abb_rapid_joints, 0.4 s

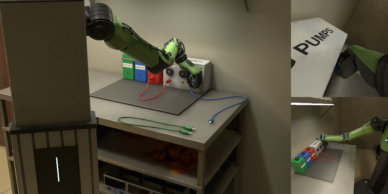R joints 31 45 55 -98 105, 437 -643 56, 11 -8 -99, -65 -76 -1, 12, tips 15 31 124, 24 60 125, 6 56 125, -10 40 66. Torso joints 700. Base. Camera -1263 -92 654, 92 -17 -35, -18 -98 0
MoveAbsJ [30.9,44.7,55.3,-97.5,105.2], vmax, fine, tool0;
g_MoveTo 11.8;
Set_thumb [15.1,31.2,124.0];
Set_index [23.9,60.4,125.0];
Set_middle [6.1,55.5,124.9];
Set_ring [-10.0,40.2,65.6];
Set_torso [700.0];
Set_base [0.0,0.0,0.0];

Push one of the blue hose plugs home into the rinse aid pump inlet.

MoveAbsJ [34.0,44.2,51.1,-95.5,104.0], vmax, fine, tool0;
g_MoveTo 0.0;
Set_thumb [18.6,64.1,109.5];
Set_index [20.6,44.8,118.7];
Set_middle [4.8,40.2,116.6];
Set_ring [-10.0,40.2,60.3];
Set_base [0.1,0.0,0.0];
